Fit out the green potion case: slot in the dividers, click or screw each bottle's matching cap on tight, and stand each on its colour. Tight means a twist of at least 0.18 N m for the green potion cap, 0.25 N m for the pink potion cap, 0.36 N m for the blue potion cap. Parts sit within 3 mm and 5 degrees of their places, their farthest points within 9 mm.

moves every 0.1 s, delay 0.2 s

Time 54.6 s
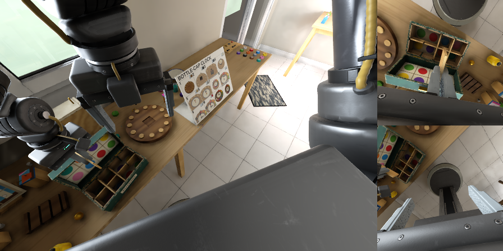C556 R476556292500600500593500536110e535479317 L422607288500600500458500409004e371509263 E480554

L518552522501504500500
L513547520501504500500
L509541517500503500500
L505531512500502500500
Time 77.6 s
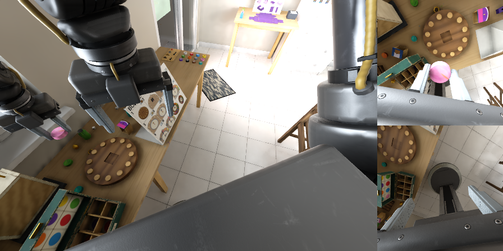C556 R476556292500600500593500536110e537479316 L397593305500600500579500561039e369504259 E480554

B488499583
L501499499 B488499584
B488499582
B488499579
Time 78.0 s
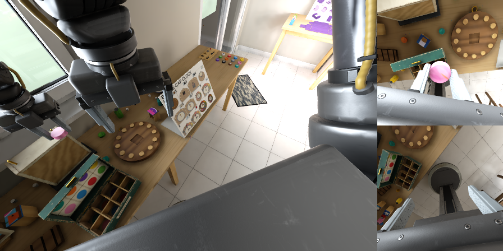C556 R476556292500600500593500536110e538479317 L397593305500600500579500561039e369504259 E480554

B489499576
B489499574
B490499569
L501500501 B490499564
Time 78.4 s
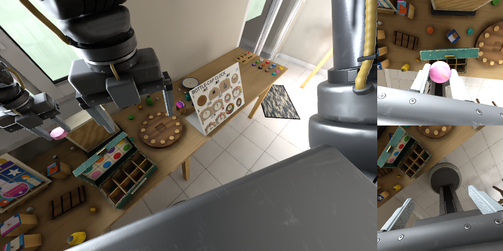C556 R476556292500600500593500536110e537479317 L397593304500600500579500561039e369504258 E480554

B491499561
B492499556
B493499550
B493499545
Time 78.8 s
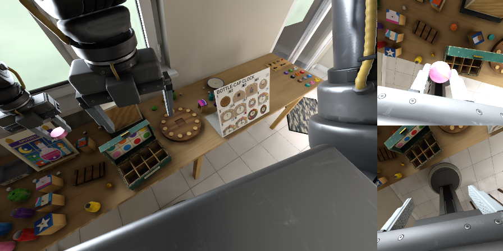C556 R476556292500600500593500536110e536479317 L397593305500600500579500561039e368504257 E480554

B494499538
R502499500 L502499501 B496499531
B497499526
B497499520
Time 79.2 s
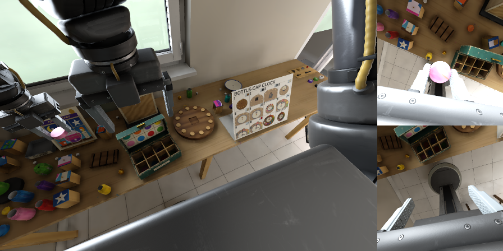C556 R476556292500600500593500536110e536479317 L397593305500600500579500561039e368504256 E480554

B498499512
hold
R501500501 L501500501
hold
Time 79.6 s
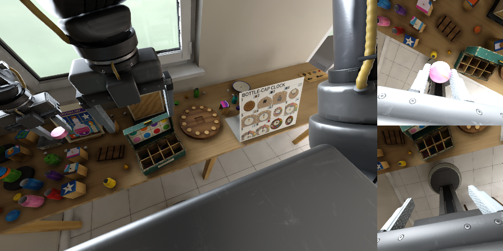C556 R476556292500600500593500536110e535479317 L397592305500600500579500561039e368504254 E480554

hold
hold
hold
L493505495500497500500 B500500500
